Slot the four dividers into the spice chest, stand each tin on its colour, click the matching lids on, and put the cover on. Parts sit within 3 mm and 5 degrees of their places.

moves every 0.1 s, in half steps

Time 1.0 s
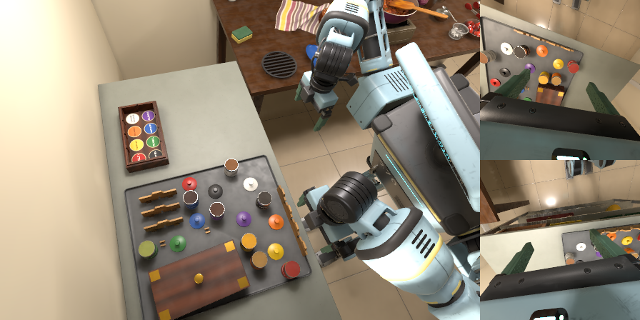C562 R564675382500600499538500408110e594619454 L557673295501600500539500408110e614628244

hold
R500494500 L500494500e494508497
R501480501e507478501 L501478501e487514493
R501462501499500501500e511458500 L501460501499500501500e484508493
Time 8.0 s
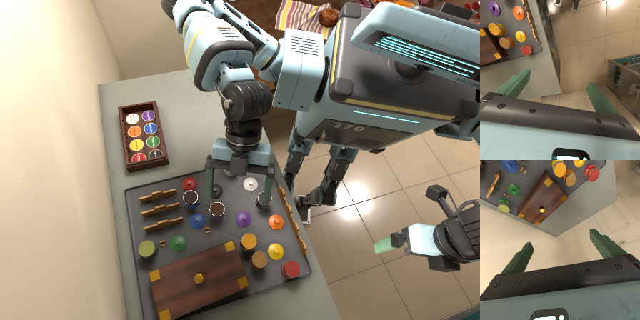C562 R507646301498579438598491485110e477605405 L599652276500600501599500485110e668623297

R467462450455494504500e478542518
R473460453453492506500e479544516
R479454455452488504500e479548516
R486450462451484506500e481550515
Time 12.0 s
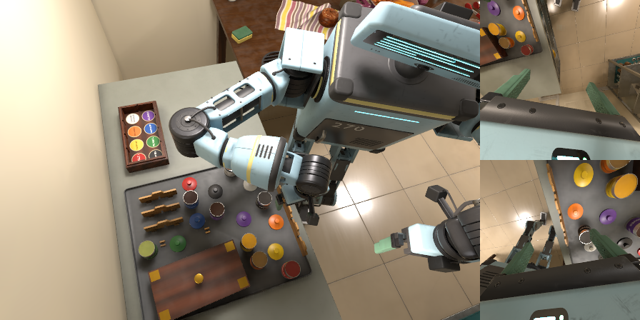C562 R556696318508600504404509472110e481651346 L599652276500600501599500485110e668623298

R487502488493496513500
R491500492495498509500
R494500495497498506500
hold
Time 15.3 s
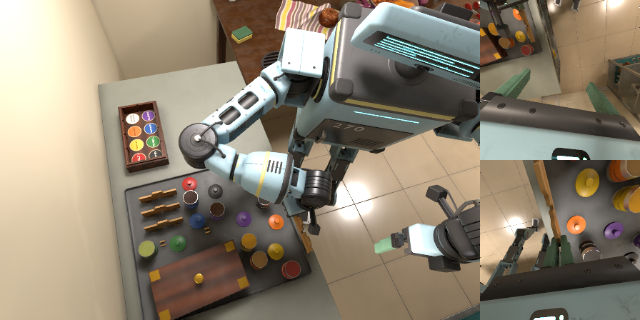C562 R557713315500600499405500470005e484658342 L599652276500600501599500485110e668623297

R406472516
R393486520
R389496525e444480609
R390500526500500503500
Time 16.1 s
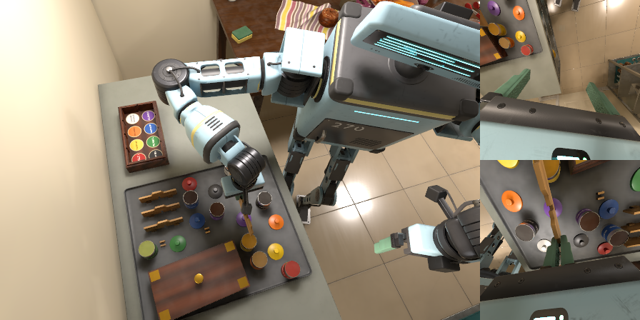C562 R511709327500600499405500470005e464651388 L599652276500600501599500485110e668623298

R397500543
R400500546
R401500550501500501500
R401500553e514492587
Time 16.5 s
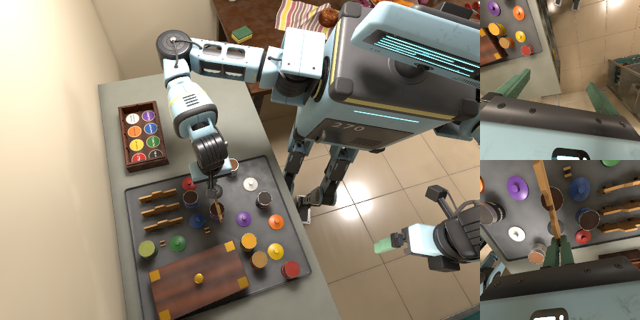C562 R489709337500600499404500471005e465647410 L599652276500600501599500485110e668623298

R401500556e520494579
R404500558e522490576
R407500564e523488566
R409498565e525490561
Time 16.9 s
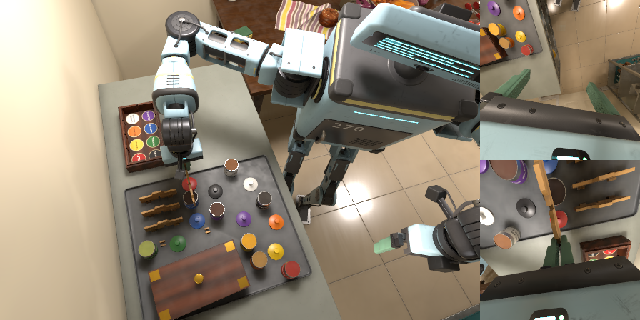C562 R468709350500600500404500471005e470645427 L599651276500600501599500485110e668623298

R412500568e524492553
R412500571e524494547
R416498572e524494544
R419500578501502501500e521496536
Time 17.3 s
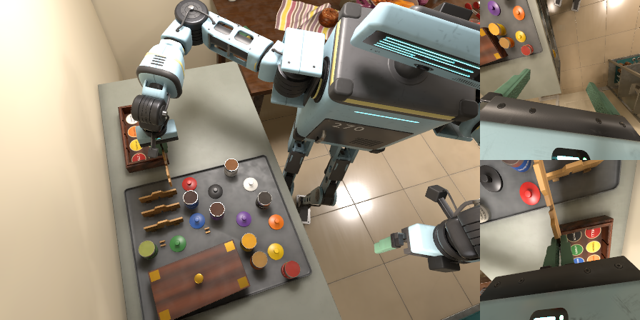C562 R450709365500600499404500471005e475644437 L599652276500600501599500485110e668623297

R422502580e521496533
R425502580e518498528
R432506579e516500524
R443510570
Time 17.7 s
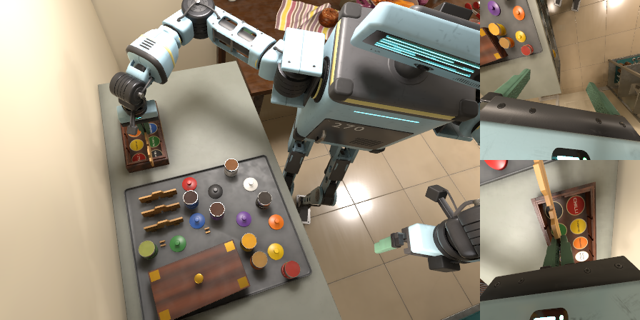C562 R434709383500600500404500472005e479643444 L599652276500600501599500485110e668623298

R458516554
R473518535
R486512517
R496504504
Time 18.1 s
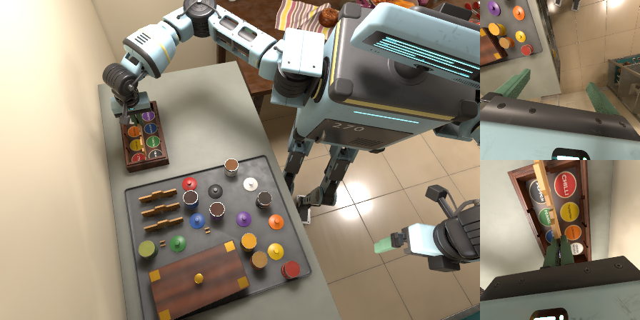C562 R427713391500600500404500472005e480644445 L599652276500600501599500485110e668623297

hold
hold
R499510501
R496522502
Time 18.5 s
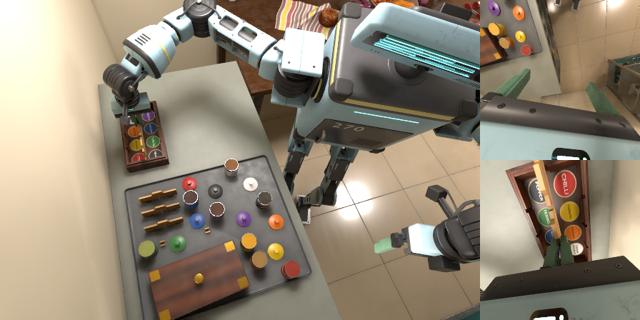C562 R427714391500600500404500472005e480644445 L599652276500600501599500485110e668623297

R497526500
R499522499
R500520500
R500518500e497510497
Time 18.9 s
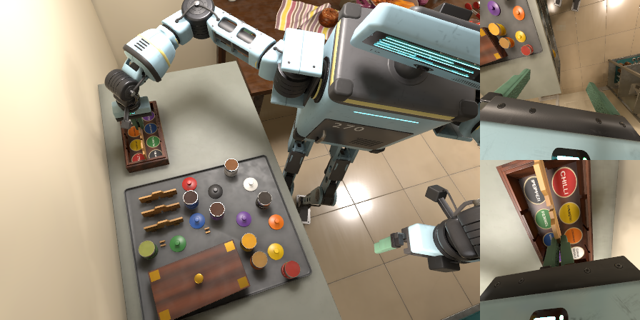C562 R426719391500600500404500472005e480644444 L599652276500600501599500485110e668623297

R501512499
hold
R500502500499500499500
hold
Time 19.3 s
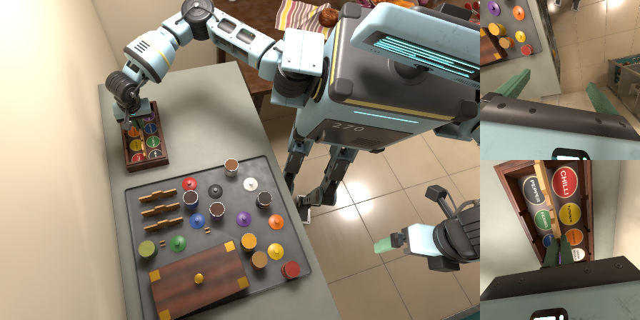C562 R426720391500600499404500472005e479645444 L599652276500600501599500485110e668623297

hold
R500508500
R501518501
R500524500
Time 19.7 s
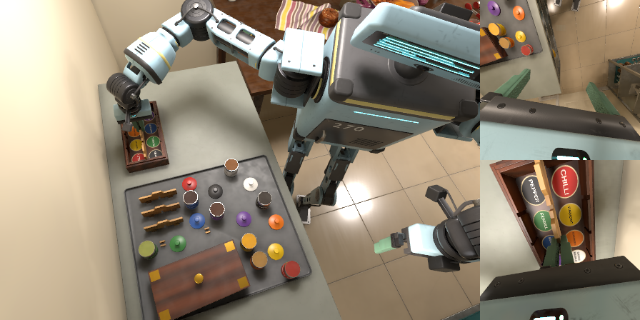C562 R426723391500600499404500472005e479646443 L599652276500600501599500485110e668623297

R500524500
R500524500
R501522501
R500518500
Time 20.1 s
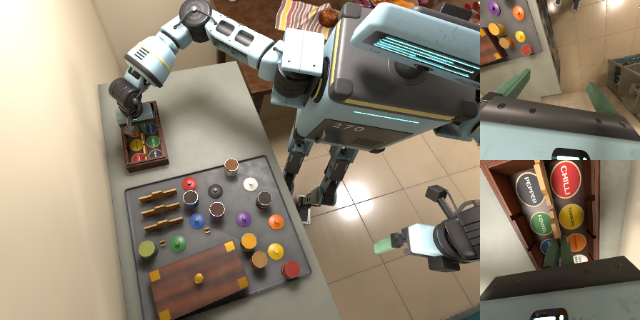C562 R426728391500600499404500472005e478646442 L599652276500600501599500485110e668623297

R500512500
R501508499
hold
hold
R501504499500500500511
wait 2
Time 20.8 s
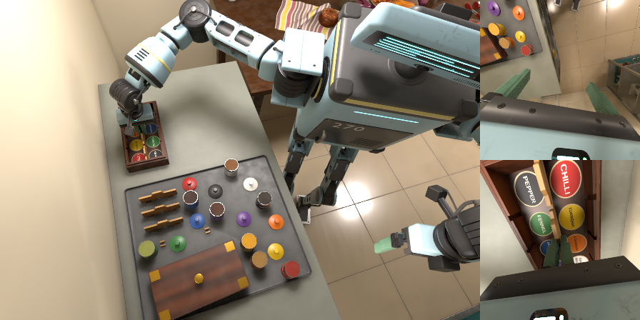C562 R426729391500600499404500472005e478647442 L599652276500600501599500485110e668623297

hold
hold
hold
R500494500
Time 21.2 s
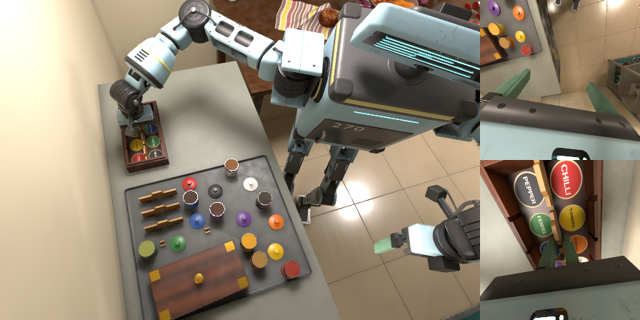C562 R426729391500600499404500472016e478647442 L599652276500600501599500485110e668623297

R500464500e504496507
R501432499500502500500e509492514
R507430484500512500500e504490507
R512446470500526500508e496488493
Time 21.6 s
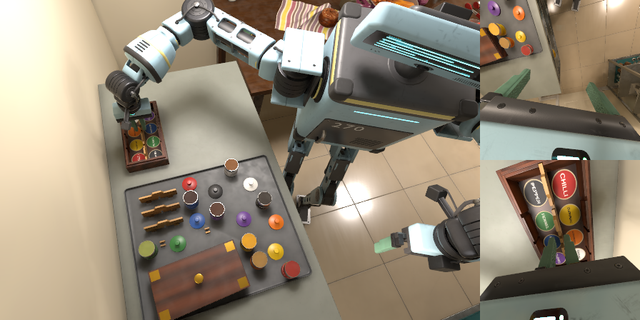C562 R427718390500600499403500476016e479645444 L599651276500600501599500485110e668623298

R516466457501534499500e490494485
R517480453501536499500e488500483
R517488453500536500500
R518492451500538500500
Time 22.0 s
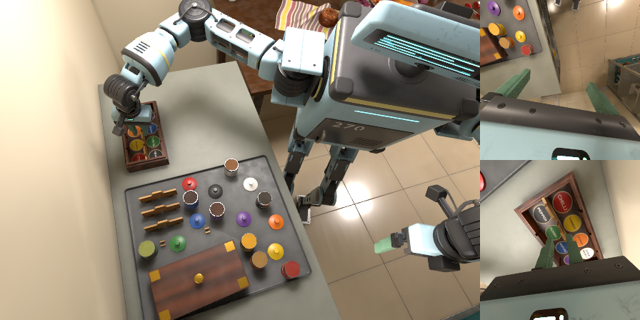C562 R430712380500600500400500502024e477644440 L599652276500600501599500485110e668623298

R518494451500538500500
R518496451500538500500
R518498451500538500500
R518500451500538500500
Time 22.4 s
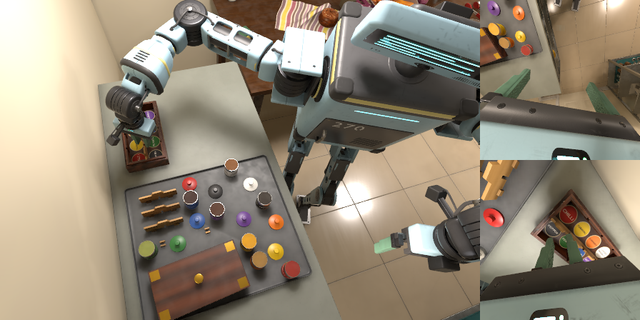C562 R434711371500600500404500526024e474644435 L599652276500600501599500485110e668623298

R518500451500538500500e485512469
R518500454500538500500
R518500454500538500500
R518500451499538501500
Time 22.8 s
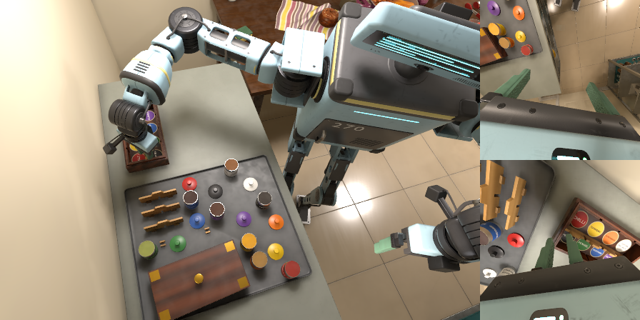C562 R438711359500600500417500556024e471645428 L599652276500600501599500485110e668623298

R518502451500538500500
R518500451500538500500
R518500451500538500500
R518502451500538500500
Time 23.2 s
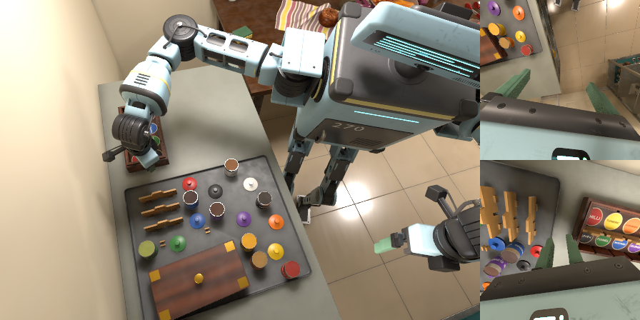C562 R442711349500600500436500577024e468646421 L599652276500600501599500485110e668623298

R518504451500538500500
R517504453500538500500
R517506456500536500500
R517508458499530501500
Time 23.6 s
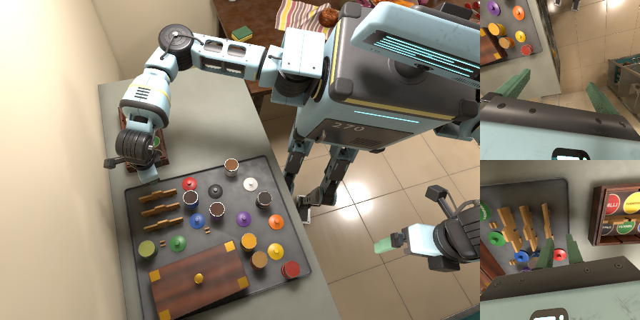C562 R446712338500600500460500592024e466647412 L599652276500600501599500485110e668623298

R516514460499518501500
R513518466500506500500
R508514480
hold
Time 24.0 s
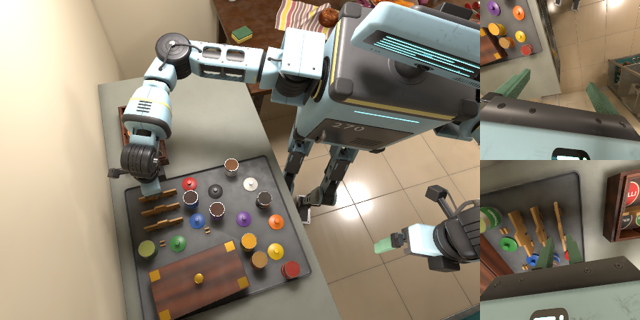C562 R449715331500600500467500594024e465649406 L599652276500600501599500485110e668623298

hold
hold
R499512501500504500500
R497528503500506500500
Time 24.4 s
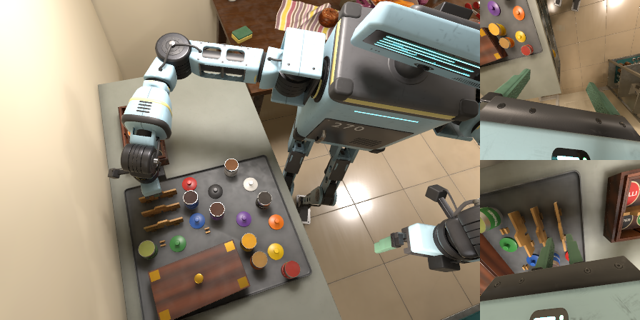C562 R449715331500600500467500595024e465649406 L599652276500600501599500485110e668623298

R499538504
R500538503
R500528500
R499514499500500500476
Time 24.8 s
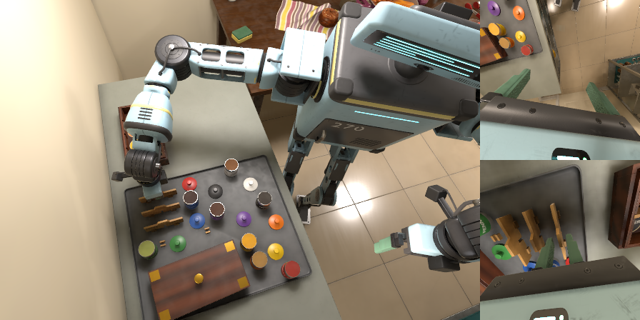C562 R448724332500600500470500595024e465649405 L599652276500600501599500485110e668623298

R500506500
R500504500
hold
hold
hold
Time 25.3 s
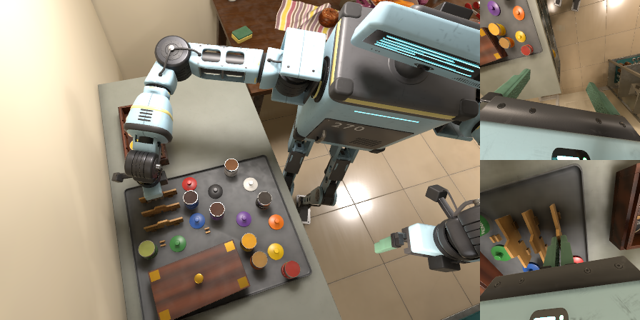C562 R448724332500600500470500595005e464649405 L599652276500600501599500485110e668623298

R499476501
R499450501
R500428500
R499422504
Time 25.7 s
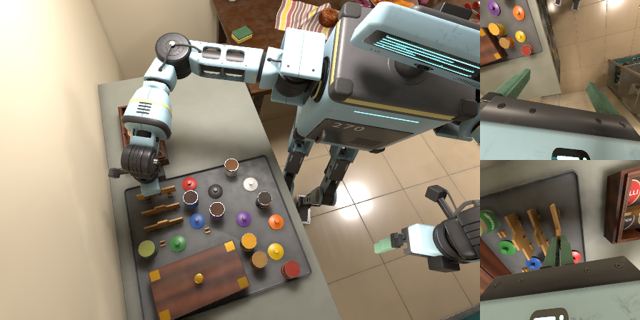C562 R448715332500600500470500595005e465648407 L599652276500600501599500485110e668623298

R490430529
R479448557500502500500e509496555
R470468582
R466484594
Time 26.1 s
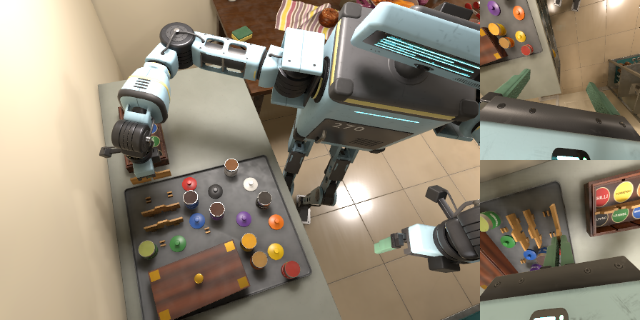C562 R444703343500600499470501596005e467647417 L599652276500600501599500485110e668623298

R465494599
R465498599e528496573
R465498596500502500500e529498566
R464500600e532496563
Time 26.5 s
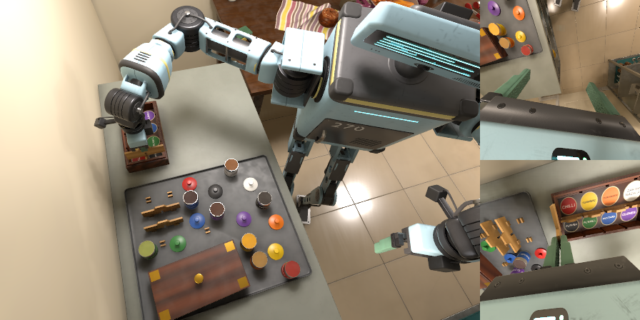C562 R437703364500600499471501596005e473645433 L599652276500600501599500485110e668623298

R464500600e532496557
R465500599e531498551
R464500597e531498546
R465504596e528498537
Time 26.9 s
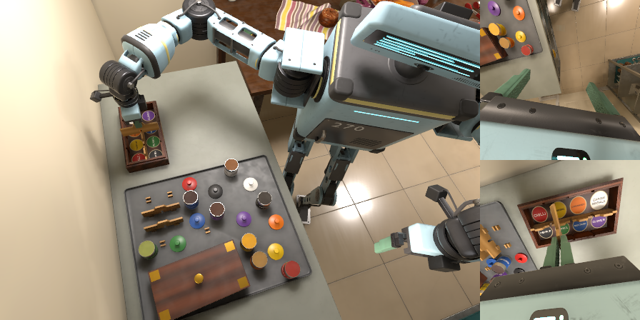C562 R429703386500600499471501596005e480645444 L599652276500600501599500485110e668623297

R466506592500502500500e524500533
R471510580e519502526
R478516559e512502517
R484520540e507504507
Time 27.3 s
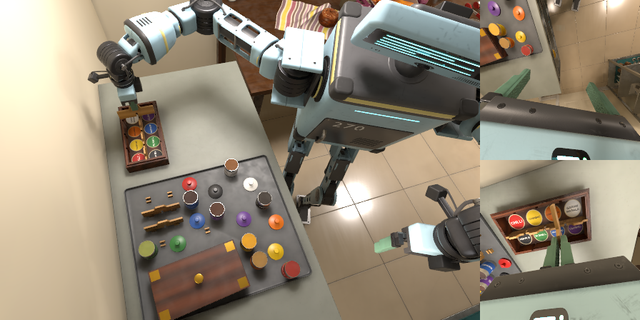C562 R423705403500600499472501596005e484645450 L599652276500600501599500485110e668623298

R492510520
hold
hold
hold
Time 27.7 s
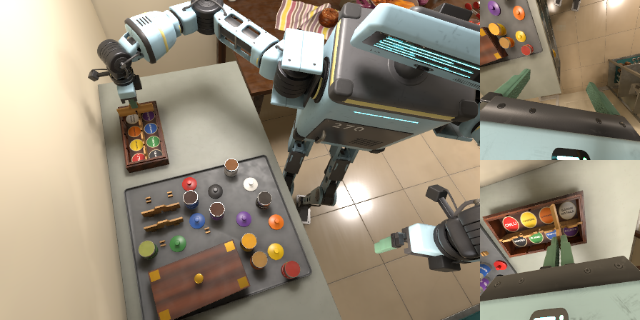C562 R422707406500600499472501596005e485645451 L599651276500600501599500485110e668623297

R501516499
R503530497
R503530497
R501522499
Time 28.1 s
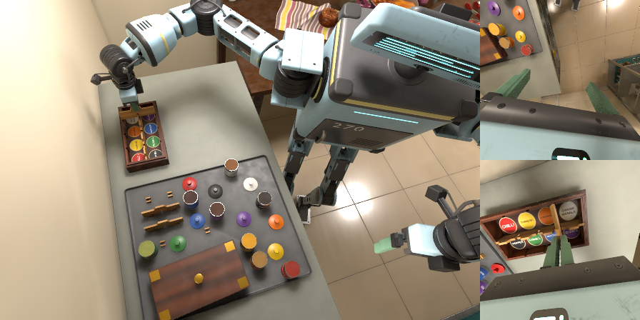C562 R423711405500600499472501596005e485646450 L599652276500600501599500485110e668623297

R500520500
R500520500
hold
hold
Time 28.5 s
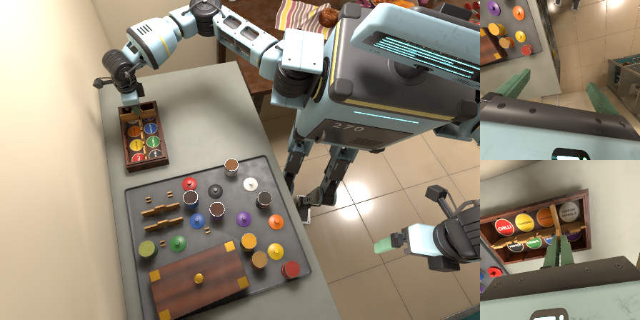C562 R423715405500600499472501596005e484647450 L599652276500600501599500485110e668623297

R500500500
hold
R500502500
R500510500
R500518500e500512500
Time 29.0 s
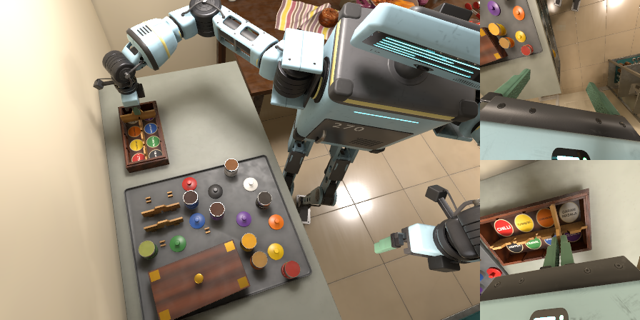C562 R423716405500600499472501596005e484647450 L599652276500600501599500485110e668623297

R500522500
R500522500
R501526501
R501534501
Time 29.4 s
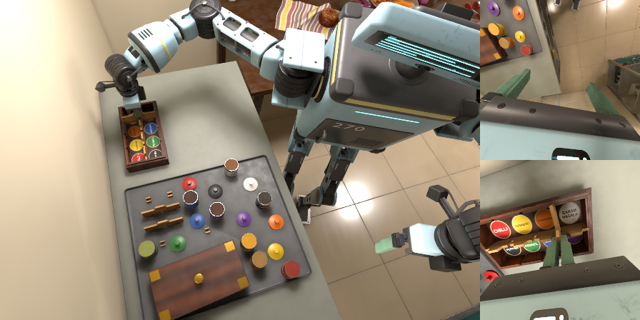C562 R423720405499600499472501596006e484649450 L599652276500600501599500485110e668623297

R500532500
R500526500
R500518500
hold
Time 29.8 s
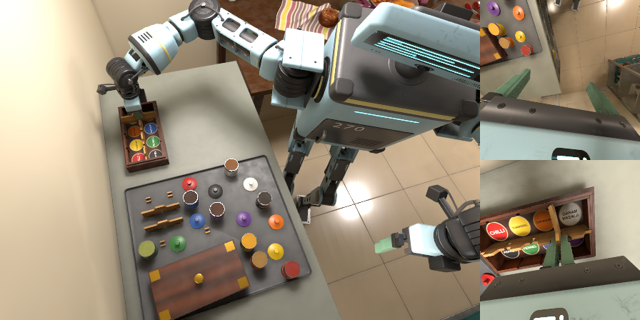C562 R423722405499600499472501596006e484649449 L599652276500600501599500485110e668623297

hold
hold
R500512500500500500510
R500512500500500500507
hold
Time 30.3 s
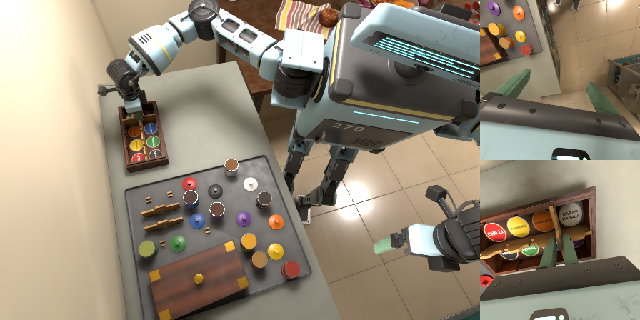C562 R423724405500600499472501596012e484650449 L599652276500600501599500485110e668623297

hold
R500484500
R500458500e503492506
R507446484e500490503
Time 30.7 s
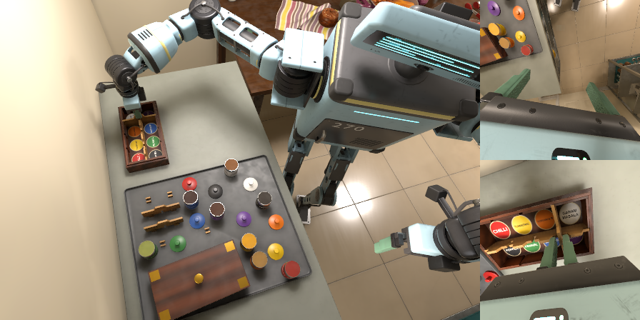C562 R423718405500600499472501596013e484649450 L599651276500600501599500485110e668623298

R517452453e493488490
R527466424501500499511e482490478
R532480407e475496468
R534490400e470498461
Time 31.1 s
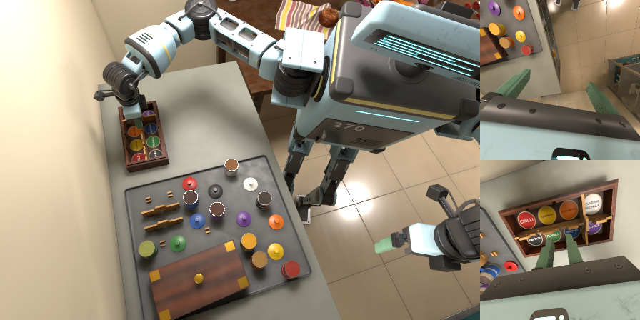C562 R429711388500600499472501596024e481647446 L599651276500600500599500485110e668623298

R536500403e470502456
R536498400e469502449
R538500398e469502446
R536500400e468504440
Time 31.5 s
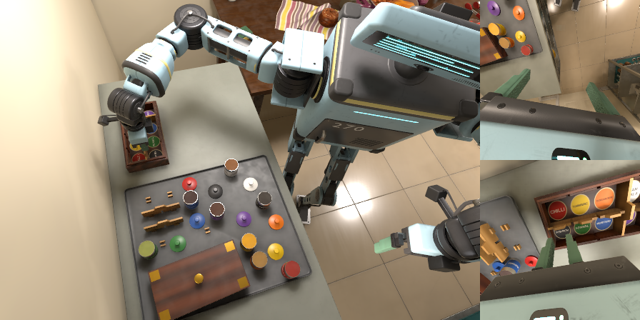C562 R436711367500600500472500596024e474647435 L599651276500600501599500485110e668623297

R535500398e470504436
R536502400e471506429
R536500400
R535502401
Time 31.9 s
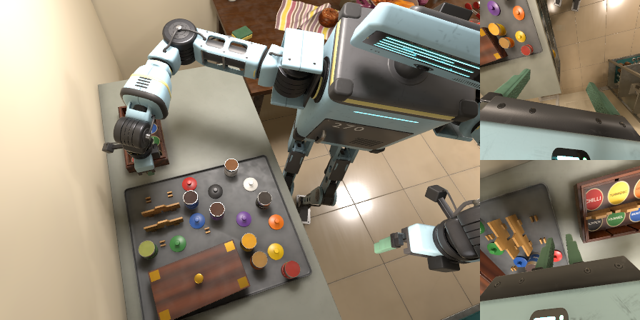C562 R444711345500600500472500596024e468648420 L599652276500600501599500485110e668623297

R535502401
R535506404
R530510413
R525514430
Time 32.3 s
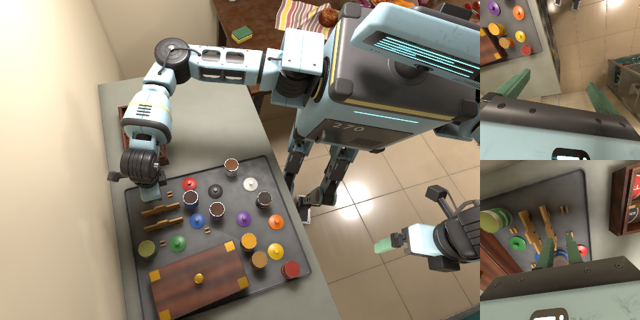C562 R451713325500600500472500596024e464649402 L599652276500600501599500485110e668623298

R518518451
R510516471
hold
R501502499
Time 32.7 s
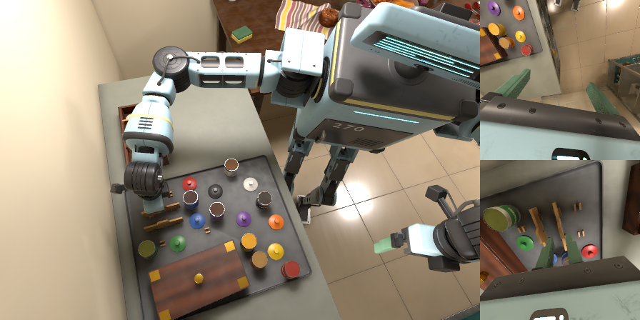C562 R453715320500600500472500596024e464650395 L599652276500600501599500485110e668623297

R500500500
hold
R499506501500498500500
R497520503501496501500
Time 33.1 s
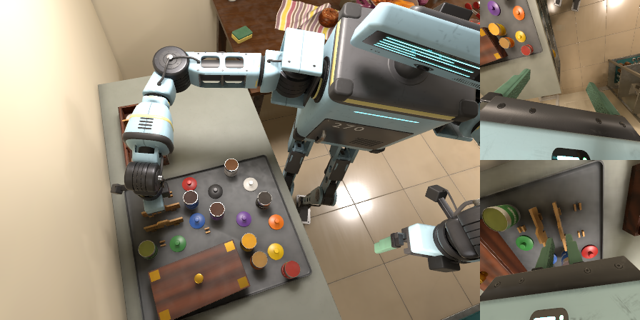C562 R452716320500600500471500596024e464650395 L599652276500600501599500485110e668623297

R494532503501496501500
R497538500
R500534500
R500522500
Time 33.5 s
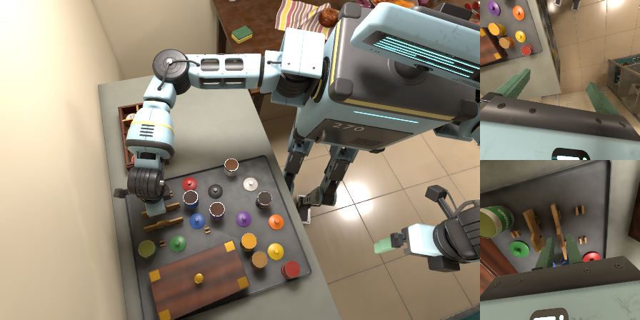C562 R452724320500600500470500595024e464652394 L599652276500600501599500485110e668623297

R500512500500500500476
hold
R500502500
hold
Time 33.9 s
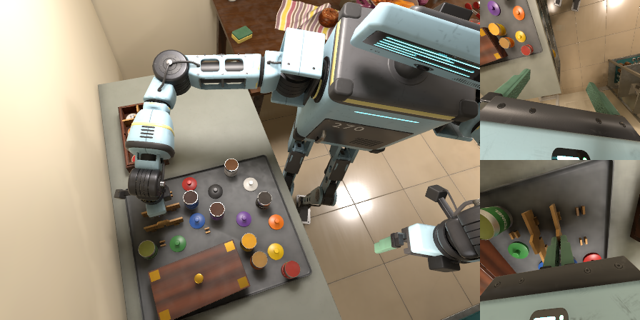C562 R452725320500600500470500595005e464652394 L599652276500600501599500485110e668623297

hold
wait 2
R500474500
R500446500
R500424500
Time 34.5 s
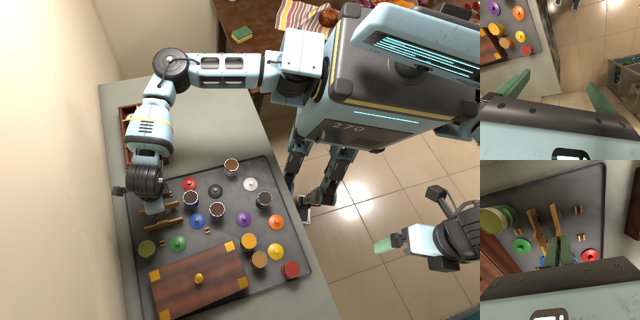C562 R452717320500600500470500595005e464651395 L599652276500600501599500485110e668623297

R497420506
R490432529
R479452557
R470472579
